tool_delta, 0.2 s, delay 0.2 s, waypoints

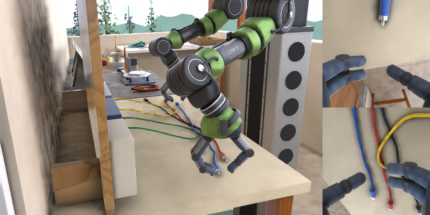R 55 348 1207, -3 100 9, -99 -2 -11, 30, tips 0 -24 129, 12 23 130, -12 23 131. L 126 352 618, 1 100 -8, 100 -1 -2, 29, tips 0 24 130, 12 -23 131, -12 -22 131. Base. Camera 395, -1 30 95, 100 3 0

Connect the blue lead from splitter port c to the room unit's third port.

R494497502500501500501t500500500i500500500m500500500 L508502495501499500499t500499500i500501500m500501500 B470432501
